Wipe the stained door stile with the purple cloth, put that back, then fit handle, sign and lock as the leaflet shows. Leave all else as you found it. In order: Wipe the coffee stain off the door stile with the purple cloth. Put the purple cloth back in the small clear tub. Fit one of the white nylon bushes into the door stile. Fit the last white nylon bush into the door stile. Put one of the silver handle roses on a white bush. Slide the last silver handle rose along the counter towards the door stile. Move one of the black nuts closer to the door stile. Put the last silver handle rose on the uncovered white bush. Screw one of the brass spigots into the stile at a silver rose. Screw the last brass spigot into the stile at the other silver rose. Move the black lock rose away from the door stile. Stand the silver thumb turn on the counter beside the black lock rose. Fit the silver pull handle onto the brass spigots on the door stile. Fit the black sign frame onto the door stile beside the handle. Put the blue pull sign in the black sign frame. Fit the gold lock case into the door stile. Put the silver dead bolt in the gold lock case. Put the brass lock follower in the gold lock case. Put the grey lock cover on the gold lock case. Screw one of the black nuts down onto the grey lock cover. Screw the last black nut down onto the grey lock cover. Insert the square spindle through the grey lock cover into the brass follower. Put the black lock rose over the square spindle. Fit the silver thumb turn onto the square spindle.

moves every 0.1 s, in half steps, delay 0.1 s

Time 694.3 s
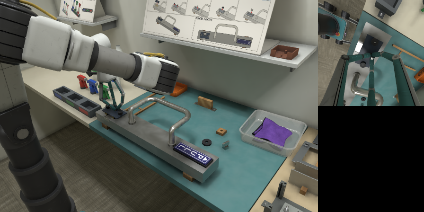C531 R441642490506600504575493566006t500492700i510504699m494507699e494574417

hold
R497500499500494500500
hold
hold
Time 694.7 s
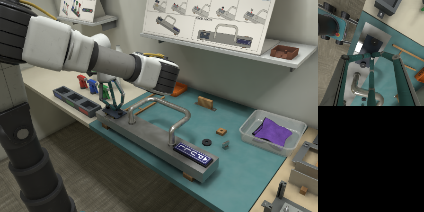C531 R441642490506600504574493567006t500492700i510504699m494507699e494574417

hold
R497498499
R497494499
R496494500
hold
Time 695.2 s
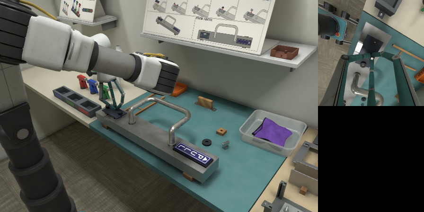C531 R441642490506600504574493567006t500492700i510504699m494507699e494574417

R494498501
R496500500500498500500
R497502499500492500500
R497502499500488500500
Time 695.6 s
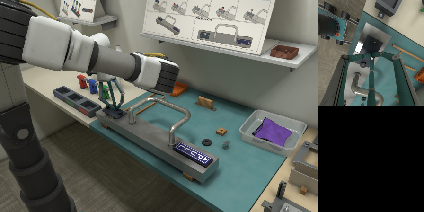C531 R441642490506600504574493567006t500492700i510504699m494507699e494574417

R497500499502502499500e504496498
R497500499502518499500
R498500501500516500500
R498500501500502500500
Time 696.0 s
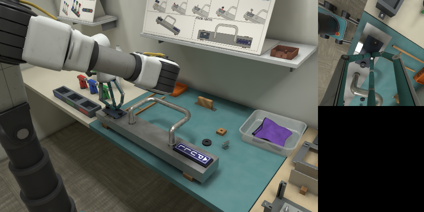C531 R441642490506600504574493567006t500492700i510504699m494507699e494574417

R498500501500494500500
hold
hold
hold
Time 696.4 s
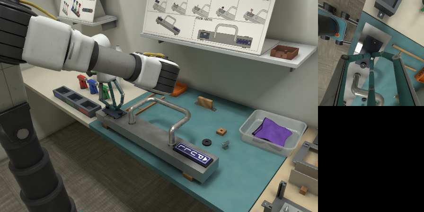C531 R441642490506600504574493567006t500492700i510504699m494507699e494574417

hold
R497500499
hold
R497502499
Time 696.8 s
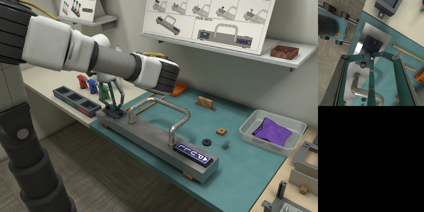C531 R441643490506600504574493567006t500492700i510504699m494507699e494574417

hold
R498502501
R498500501
hold
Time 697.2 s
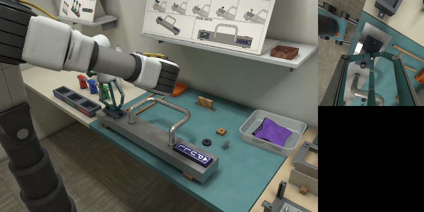C531 R441643490506600504574493567006t500492700i510504699m494507699e494574417

hold
Ri492500498m508498498
Ri497500499m503499499
Rt500499500i501500500m499500500
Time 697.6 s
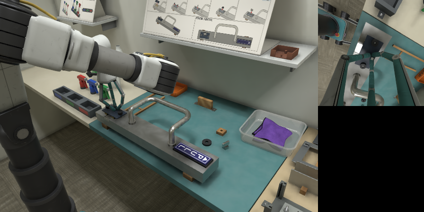C531 R441643490506600504574493567006t500492700i510504699m493507699e494574417

Rt500498500i501501500m499501500
Rt500497500i501501500m499501500
Rt500497500i502502500m498502500
Rt500493500i504503500m496502500
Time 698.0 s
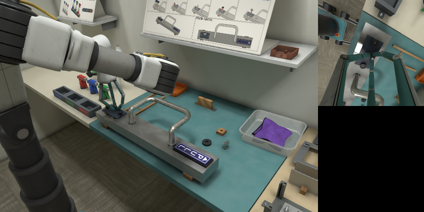C531 R441643490506600504574493567011t500489700i512505699m491508699e494574417

Rt500495500m495501500
Ri501502500m497500500
hold
Rm499499500
hold
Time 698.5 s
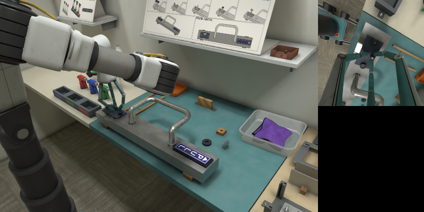C531 R441643490506600504574493567020t500484700i514508699m486508699e494574417

hold
R497496499
R497494499
hold
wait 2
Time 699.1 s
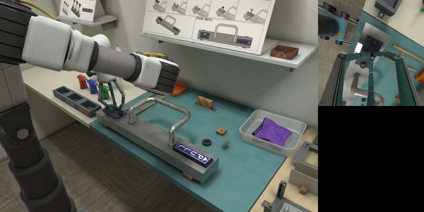C531 R441643490506600504574493567020t500484700i514508699m486508699e494574417

Rt500498499i502501500m498502500
R498496501t500492499i507504500m493504500
Rt500487500i511506500m488507500
Rt500489500i510506500
R497494499
R497490499t500498500i502501500
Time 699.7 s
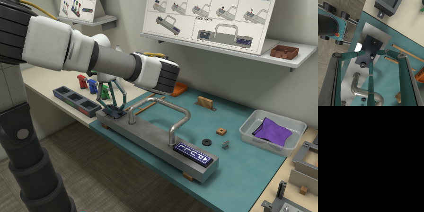C531 R441642490506600504574493567047t500470699i526515699m474515699e494574417

R497474499
R497452499
R499420498499498498500
R506396494e531432515
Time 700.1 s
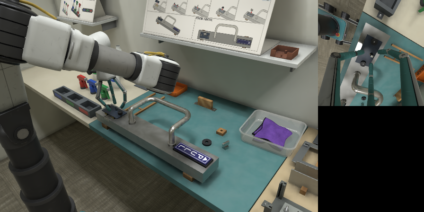C531 R441638490506600504574493567049t500469699i527515699m474515699e495571418

R536396483497492499500e553410492
R570416466498488501500e565414456
R600448450496482502500e567436418
R616474441496480502500e564454392
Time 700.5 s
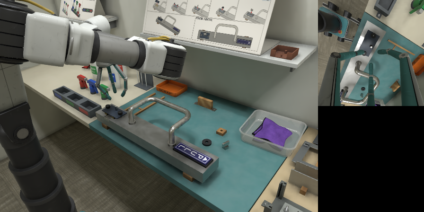C531 R448622487506600504571493570049t500469699i527515699m474515699e504558413

R624488439496478502500
R627496440496478502500
R627498440496476502500
R627498440496476502500
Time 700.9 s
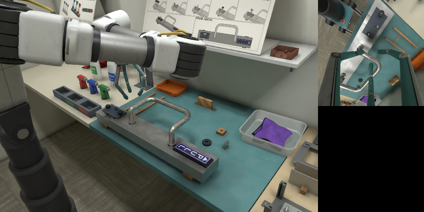C531 R469620477504600503561495579049t500469699i527515699m474515699e513553394

R627498440496476502500
R627498440498478501500
R627496440498478501500
R627496440498478501500
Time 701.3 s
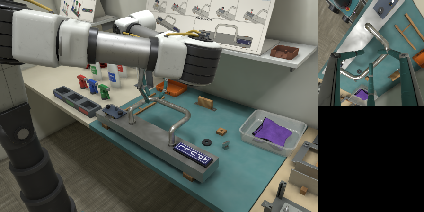C531 R490620467503600502550497586049t500469699i527515699m474515699e516548376

R627498440497478499500
R627498440498478501500
R627498440498478501500
R627498440498478501500
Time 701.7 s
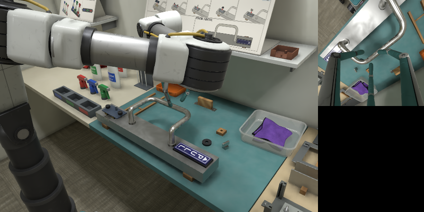C531 R508620459502600502540498591049t500469699i527515699m474515699e516545366

R622510440498478501500
R614526445498478501500
R586564458498484501500
R554598473497490499500
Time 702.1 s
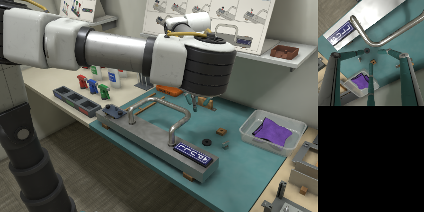C531 R529622449500600501529499596049t500469699i527515699m474515699e515543358

R523624488e492538507
R507632496
R499618498501498497500
R497598499
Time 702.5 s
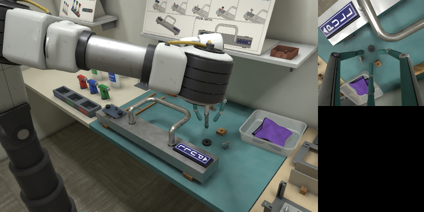C531 R536640446499600500525501597049t500469699i527515699m474515699e514548359

R496568500
R496542500
R497520499
hold
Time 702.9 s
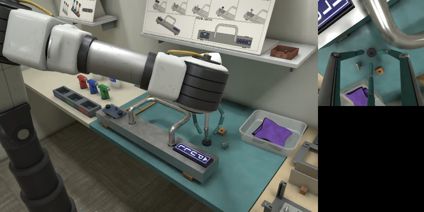C531 R537654445500600500524500597049t500469699i527515699m474515699e513554361

hold
hold
hold
R496514500
R496530500
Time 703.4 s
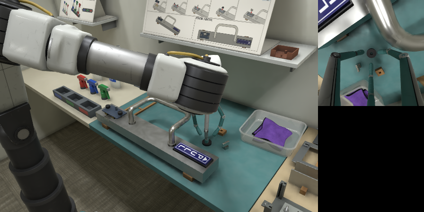C531 R537655445500600500524500597049t500469699i527515699m474515699e513554361

R496542500
R497540499
R497526499
hold
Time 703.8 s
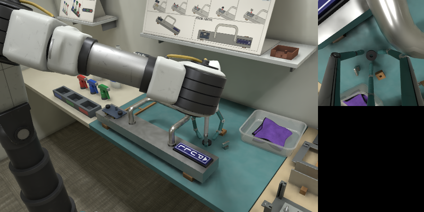C531 R536662445500600500524500597049t500469699i527515699m474515699e512558362

hold
hold
Rt500505500i495498500m505498500
Rt500511500i491495500m509495500
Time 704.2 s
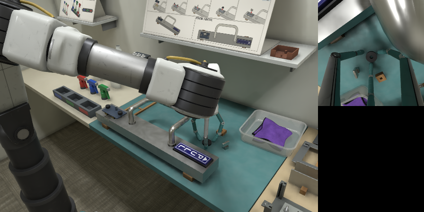C531 R536663445500600500524500597047t500470699i526515699m474515699e512558362

Rt500512500i490495500m510494500
Rt500501500i499499500m501499500
Rt500504498i493496498m507496498
Rt500509496i486492495m513492495
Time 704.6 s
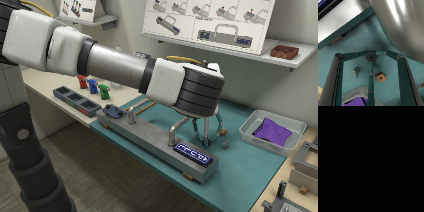C531 R536663445500600500524500597034t500477700i521512699m480512699e512558362

R497500499t500513496i483490494m516491494
Rt500511497
hold
hold
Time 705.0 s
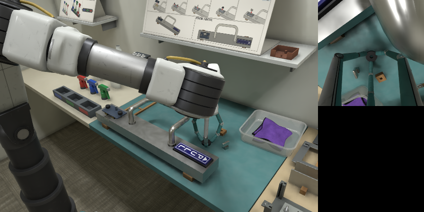C531 R536663445500600500524500597030t500479698i520511699m481510699e512558362

Rm515493495
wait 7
R501488502
R504470507
R507438512
R505402509m516494495e513458491
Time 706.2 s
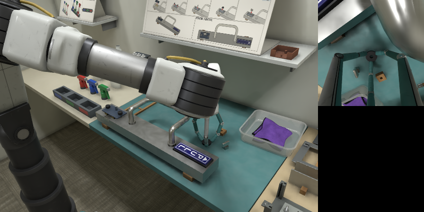C531 R537661446500600500524500597030t500479698i520511699m481511698e513557362

R503376505
R500360500
R492356502
R485356506
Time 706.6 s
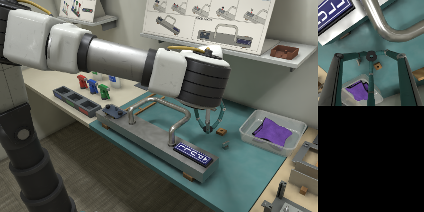C531 R538641447501600500524499597030t500479698i520511699m482511699e515548359

R462374518
R431406536e508472514
R400444550
R381472562
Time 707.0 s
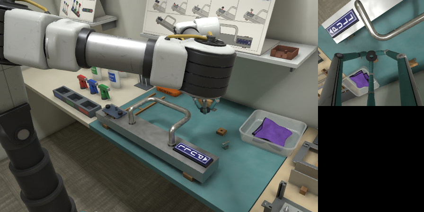C531 R531622450501600501524499597030t500479698i520511699m482511698e516543361

R372488565
R370496566
R368498567
R370498566e496520577
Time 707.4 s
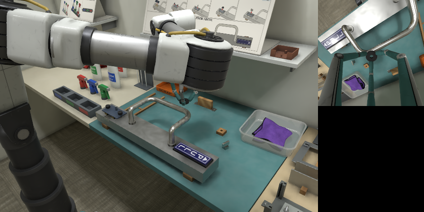C531 R511620461501600500524500597030t500479698i520511699m482511698e516546371

R368498567e493522583
R370498566501500502500i482491494m515492495e491518587
R370498566
R370498566
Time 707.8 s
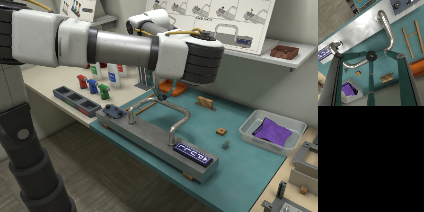C531 R492621471500600500524500597030t500479698i520511699m482511699e515549383

R370498566
R370498566
R370498566
R370498566
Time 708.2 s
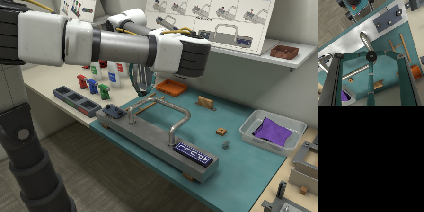C531 R471621482500600500524500597030t500479698i520511699m481511699e511553400

R377508563
R389530556e448524588
R417552541
R451568522
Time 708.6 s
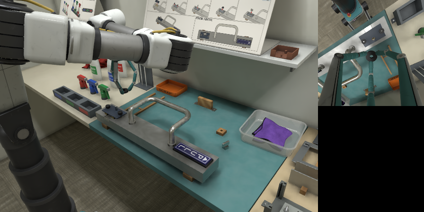C531 R450623493500600500524500597030t500479698i520511699m481511699e501558420

R478566510t500510498m516494495
R494552501
R497530499
R497514499
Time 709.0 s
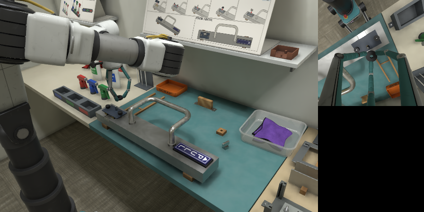C531 R446634495500600500524500597030t500479699i520511699m482511699e498563420

hold
hold
hold
hold
R495500496503500496500
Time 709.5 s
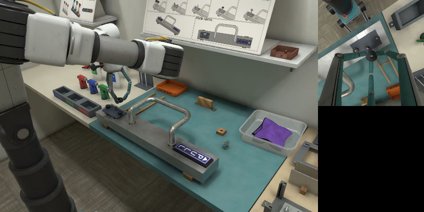C531 R446635495500600500524500597030t500479699i520511699m482511699e498563420

R492500493504500495500
R488502491505500493500
R488502491507500492500
R487502489507500492500
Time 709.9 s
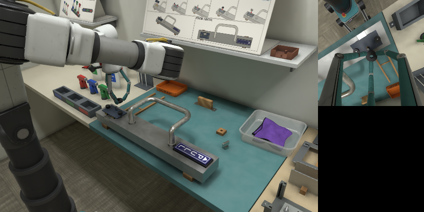C531 R445635494502600502524497597030t500479699i520511699m482511699e498564420

R487502489508500493500
R487502489508500493500
R487502489508500493500
R487502489509500491500
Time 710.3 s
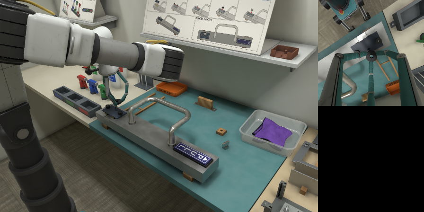C531 R443636493507599507524491597030t500479699i520511699m482511699e498565419

R487502489509500491500
R486502487509500491500
R487502489508500493500
R487502489508500493500
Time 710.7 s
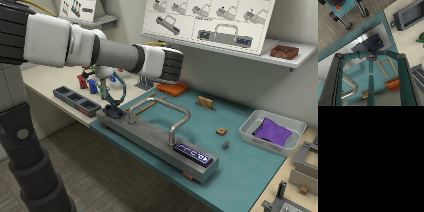C531 R442636491512599512523485596030t500479699i520511699m482511699e498567418

R490502490506500494500
R492504493504500495500
R495508496
R496510497
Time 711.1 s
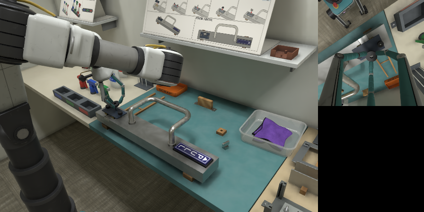C531 R441637490514598515523482596030t500479699i520511699m482511699e497568417

R497510499
R497508499
R498506501
hold
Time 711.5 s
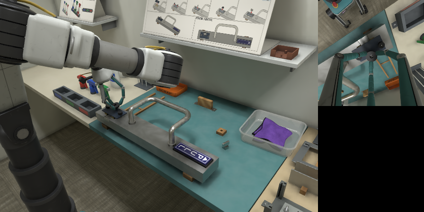C531 R441639490514598515523482596030t500479699i520511699m482511699e497569417

R499500503
R500500504
R503500505
R503500505
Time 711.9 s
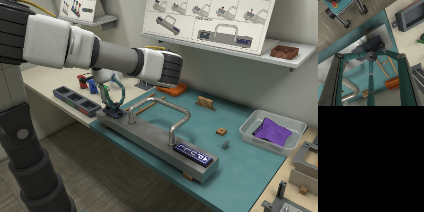C531 R442639490514598515523482596030t500479699i520512699m482511699e497569417

R502500504
R502500504
R500500504496500502500
R499500503496500505500e504490503
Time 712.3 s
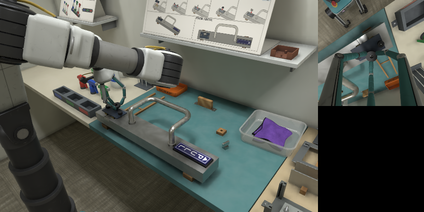C531 R442640491514598515523482596030t500479699i520511699m482511698e497569417

R499500503492500507500
R498500501490500507500
R498500501490500510500
R497500499490500510500
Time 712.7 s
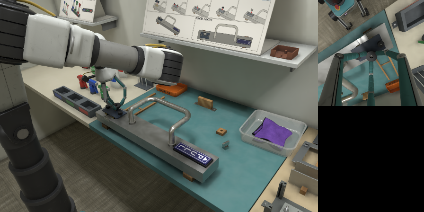C531 R442640491510599511523487596030t500479699i520511699m482511699e498567417

R497498499491500509500
hold
hold
hold
